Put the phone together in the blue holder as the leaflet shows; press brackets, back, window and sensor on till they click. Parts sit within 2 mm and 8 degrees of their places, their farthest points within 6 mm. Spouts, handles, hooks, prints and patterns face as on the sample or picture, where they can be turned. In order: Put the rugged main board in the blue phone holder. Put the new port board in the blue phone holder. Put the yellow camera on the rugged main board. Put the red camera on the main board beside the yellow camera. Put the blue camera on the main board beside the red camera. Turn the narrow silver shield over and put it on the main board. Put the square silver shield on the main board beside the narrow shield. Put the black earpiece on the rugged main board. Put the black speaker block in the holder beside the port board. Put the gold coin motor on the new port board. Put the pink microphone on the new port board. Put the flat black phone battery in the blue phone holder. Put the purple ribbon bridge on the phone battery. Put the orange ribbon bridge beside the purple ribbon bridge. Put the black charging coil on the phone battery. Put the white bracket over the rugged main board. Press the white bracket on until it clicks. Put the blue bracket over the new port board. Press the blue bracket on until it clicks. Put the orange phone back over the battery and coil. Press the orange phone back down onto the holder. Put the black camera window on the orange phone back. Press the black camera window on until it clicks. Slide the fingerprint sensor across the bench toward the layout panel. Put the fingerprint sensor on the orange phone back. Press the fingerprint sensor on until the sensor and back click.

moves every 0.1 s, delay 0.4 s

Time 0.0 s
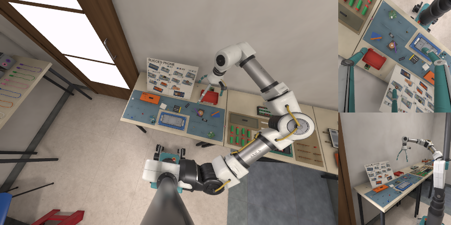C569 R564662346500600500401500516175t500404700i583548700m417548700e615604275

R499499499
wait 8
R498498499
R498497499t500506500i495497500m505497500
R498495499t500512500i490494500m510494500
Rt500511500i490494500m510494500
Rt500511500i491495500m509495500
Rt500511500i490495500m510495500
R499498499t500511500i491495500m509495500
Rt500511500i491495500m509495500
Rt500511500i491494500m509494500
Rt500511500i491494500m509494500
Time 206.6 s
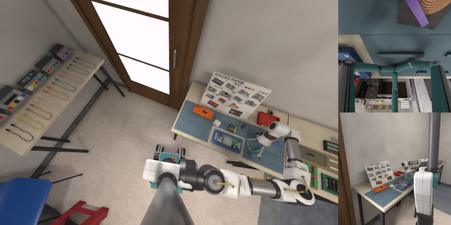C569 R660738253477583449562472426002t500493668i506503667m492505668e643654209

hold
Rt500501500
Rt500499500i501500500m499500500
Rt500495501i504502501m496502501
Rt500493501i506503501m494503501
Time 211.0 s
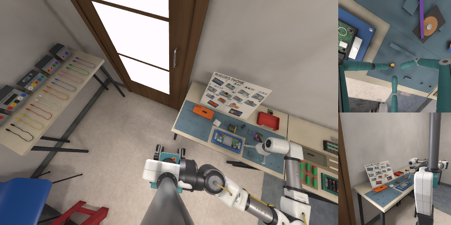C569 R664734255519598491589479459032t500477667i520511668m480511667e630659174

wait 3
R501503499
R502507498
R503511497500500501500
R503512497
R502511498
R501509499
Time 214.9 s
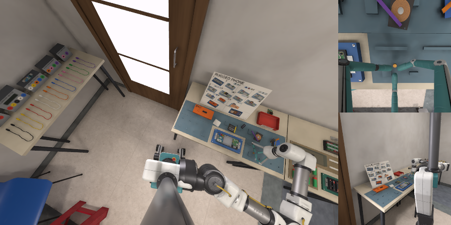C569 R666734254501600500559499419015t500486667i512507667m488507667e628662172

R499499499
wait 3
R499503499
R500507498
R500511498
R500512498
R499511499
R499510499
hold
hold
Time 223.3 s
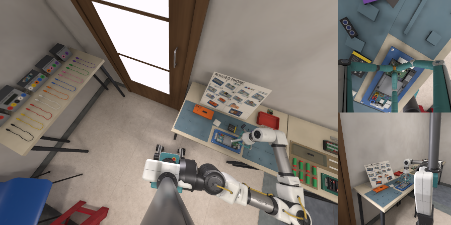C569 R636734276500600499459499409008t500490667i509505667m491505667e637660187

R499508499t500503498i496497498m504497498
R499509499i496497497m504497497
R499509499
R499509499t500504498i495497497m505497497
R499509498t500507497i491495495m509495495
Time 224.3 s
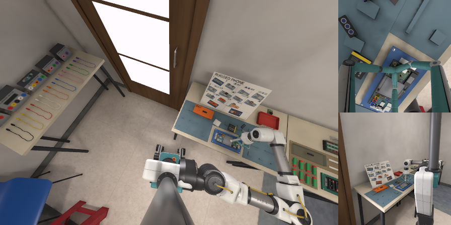C569 R636736277500600500459500409000t500496665i506504666m495503666e638659188

hold
R500500498t500505499i492494497m508495497e499504497
R501492497500501500500t500499501i498498500m502498500
R504481497500502500500t500492502i505502501m495502501
R510472495500504500500t500490502i508503501m493504501
R527474489500507500500
R547483483500511500500i503502501e494503488
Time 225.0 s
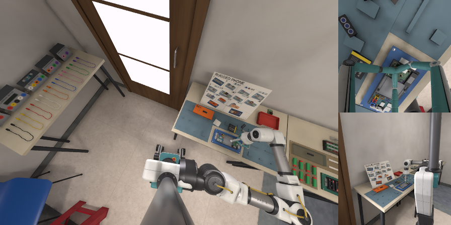C569 R637736277500600500459500409000t500497665i504504665m495503666e638659188

R563492478500514500500e493507487
R571496475500516500500e495506490
R574498474500516500500e498501496
R575498473500516499500e500498500
R575499473500516499500e503498507
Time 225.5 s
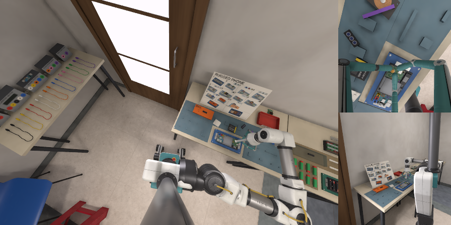C569 R643729273500600499453499412014t500486667i512507667m488507667e636660185

R575499473500517499500e505498511
R575499474500517499500e508496517
R575498474500517499500e510494523
R576498474499516498500e512492530
R575498474499516498500
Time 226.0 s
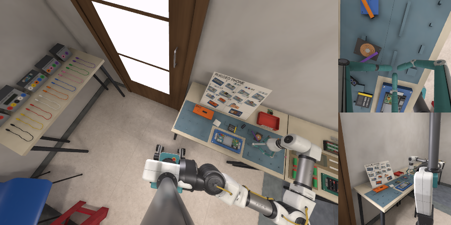C569 R673728264499600500435499424015t500486667i512507667m488507667e635661183

R574498474499516498500
R569499476500515498500
R557503480500513498500
R542508485500510498500
R525511490
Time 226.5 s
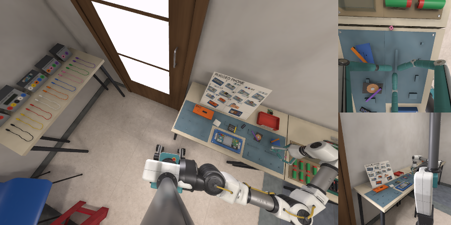C569 R703728253498600500419498441015t500486667i512507667m488507667e638658192

R511511495
R502508497
hold
hold
hold
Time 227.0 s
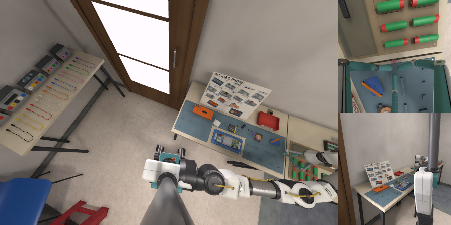C569 R725731246498600500410498456015t500486667i512507667m488507667e643654209

hold
hold
hold
R494500499501498501500
R494502499501494503500
R493507500503489505500
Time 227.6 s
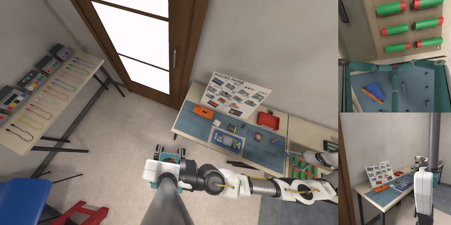C569 R727734245499600500410499456015t500486667i512507667m488507667e643654211

R493509500504485507500
R493509500504486506500
R494508500503489504500
R493507501502493502500
R492507501
R491505500
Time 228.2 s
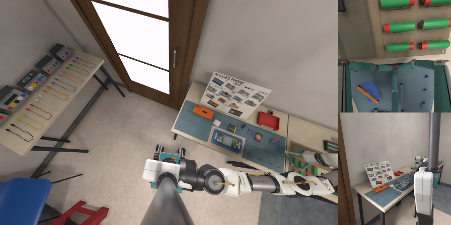C569 R726737245493600502416495446015t500486667i512507667m488507667e644654216

hold
hold
hold
hold
R491497499
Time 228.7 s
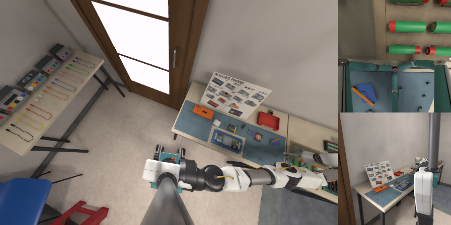C569 R726741246490599503421494439015t500486667i512507667m488507667e644660225

R490496500
hold
hold
R491497499
hold
hold
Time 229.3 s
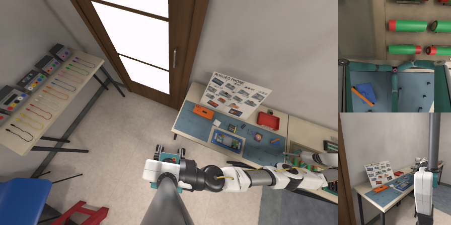C569 R726741246490599504421494439015t500486667i512507667m488507667e644659225

hold
hold
hold
Rt500503500i498499500m502498500
Rt500505500i496497500m504497500
Rt500505500i496497500m504497500
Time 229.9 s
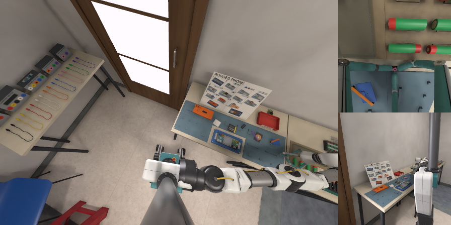C569 R725741246490599504421494439015t500486667i512507667m488507667e644658223

Rt500501500i500499500m504498500
Rt500501499i498499499m502499499
Rt500502498i497499498
Rt500502499
Ri498499499
hold
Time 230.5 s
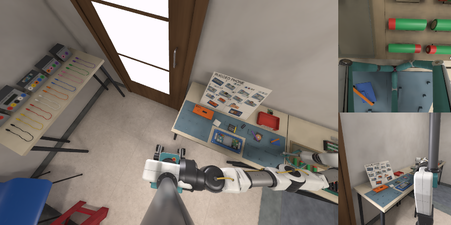C569 R725741246490599504421494439008t500490668i510505668m492505668e644658223

hold
R492496499
R492495499
R493491498
R493487498
R492483498
R489479499500501500500t500501500i499499500m501500500
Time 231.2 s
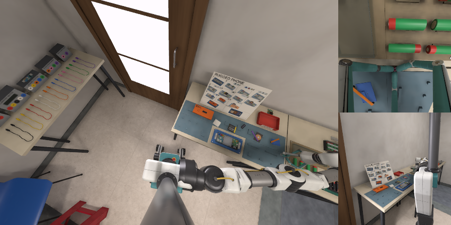C569 R725741246490599503421494439007t500491667i509505667m492505668e644658223

R484477501500502500500
R479475504500504499500t500504501i497498501m503498501
R475474505499505499500t500504501i497498501m503498501
R468477507499506498500t500504500i496498500m504498500
R456484512498507498500t500502498i497499498m503498498
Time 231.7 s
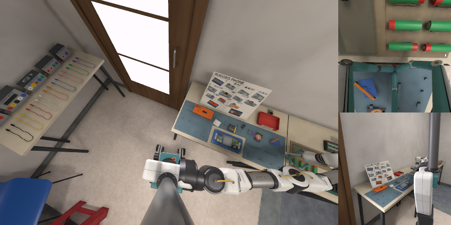C569 R725736246490599504420494440003t500492667i507504666m493504667e644655221

R453491514498507499500t500503498i497498498
R465495510
hold
R492498502
hold
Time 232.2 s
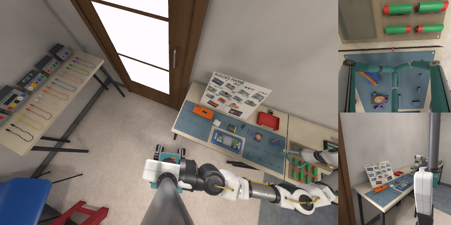C569 R714729250492600503416495446000t500495668i506503668m495503668e642655203

hold
hold
R499492499t500502499
R501487498500500499500t500499499i500500499m500500499
R509486495500501498500t500494499i504503499m496502499
R519491492499501497500t500492500i506504500m493504500
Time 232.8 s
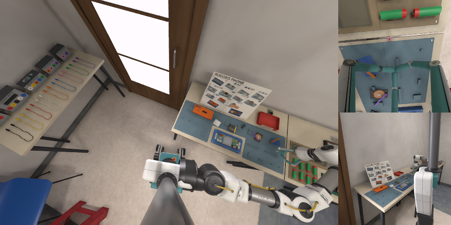C569 R708728252492600502414495449000t500495668i506503668m495503668e640657196

R532499489498502496500m494503500
R540506487498503495500
R537511487498503495500t500499500
R529512488499502495500i501500500
R517512492499501496500
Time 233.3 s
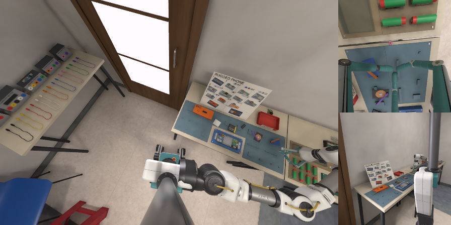C569 R712725251494600502414496450012t500488668i510506667m490506668e640656198

R507511495
hold
R498503498
hold
hold
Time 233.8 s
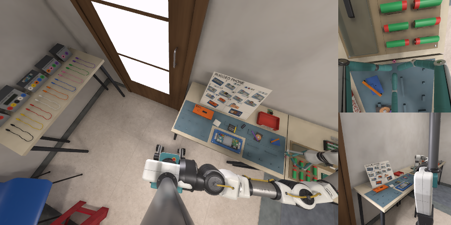C569 R725730246499600500412499452015t500486668i512507668m488507667e643653208

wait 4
R495498499
R494497499
hold
hold
hold
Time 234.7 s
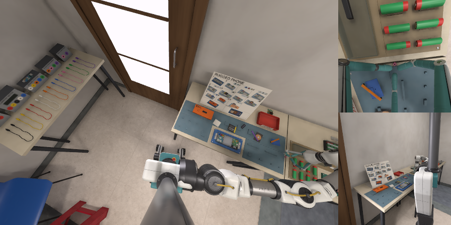C569 R726732246500600500412500452015t500486668i512507668m488507667e643654209

R496498499
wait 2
R496504499500496500500
R496510499500492500500
R497516499500489500500
R497518499500488500500
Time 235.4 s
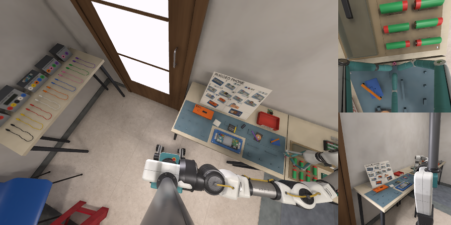C569 R726732246500600500412500452015t500486668i512507668m488507667e643654208

R497517499500491500500
R496514498
R496508498
hold
hold
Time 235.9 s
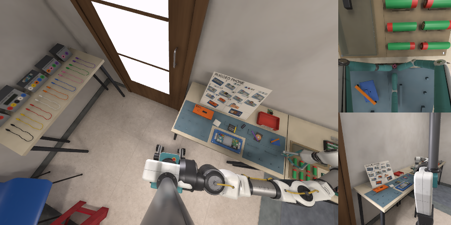C569 R726737246500600500418500443015t500486668i512507668m488507667e643654209

R495498499
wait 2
Rt500505500i495498500m504498500
hold
Rt500505500i495497500m504498500
Rt500502500i500499500m501500500
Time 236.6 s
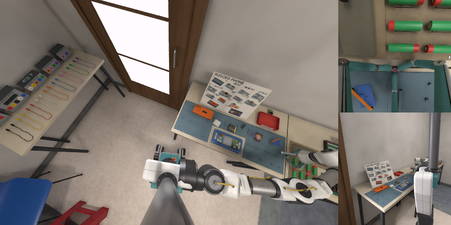C569 R726741246500600500420500440015t500486668i512507668m488507667e643654210

Rt500501498i498499498m502499498
Rt500501499
Rm502499499
Rt500501500
hold
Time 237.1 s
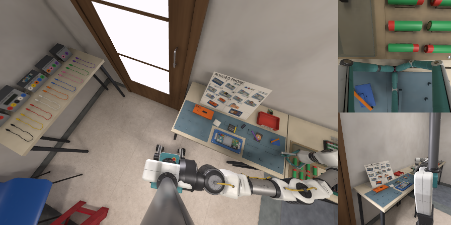C569 R726741246500600500420500440007t500491668i509505668m491506668e643654210

hold
hold
R495497499
hold
R495496499
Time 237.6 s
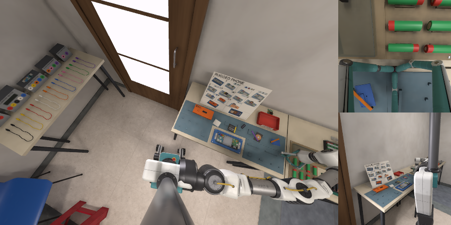C569 R726741246500600500420500440006t500491667i508505667m491506668e643654210

hold
R495495499
R495494499t500501499i499499500
R495493499
R495493499m502498499
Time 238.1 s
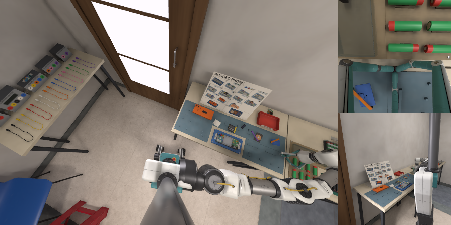C569 R726741246500600500420500440006t500491667i508505667m491505667e643654210

R495491499
R495487500
R492481501
R484474503500503501500
R473468506500506501500e495503479
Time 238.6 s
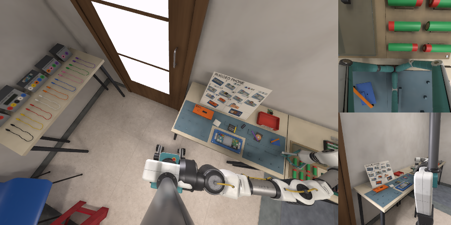C569 R726739246500600500420500440006t500491667i508505667m491505667e643654209

R456472512500509500500e491508467
R441480518500510500500e489512460
R431489522500511500500e488512461
R425495524500511500500e489509467
R423498524500512501500e489509473
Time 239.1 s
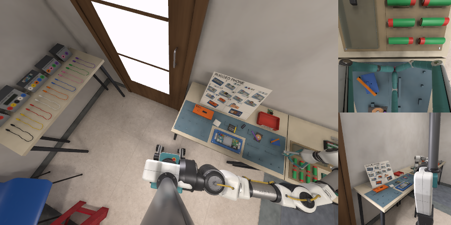C569 R721731247500600500418500443006t500491667i508504667m491505667e642654204

R423499524500512501500e491507479
R423499524500512501500e493506484
R423500525501512501500e495504490
R423500525501511502500e497502493
R423500525501511502500e498503498
